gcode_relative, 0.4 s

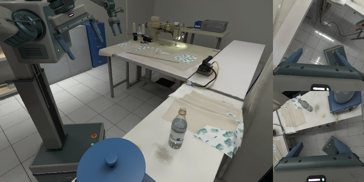R 353 -355 436, 34 5 -94, -75 -59 -31, 110. L 442 384 329, 27 -17 -95, -38 -92 6, 110. Camera 483 -888 594, 8 83 -55, 100 -8 1

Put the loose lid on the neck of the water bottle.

T1 G91 G1 X15.1 Y53.9 Z-23.0 A11.0 B-5.2 C21.4 S110.0
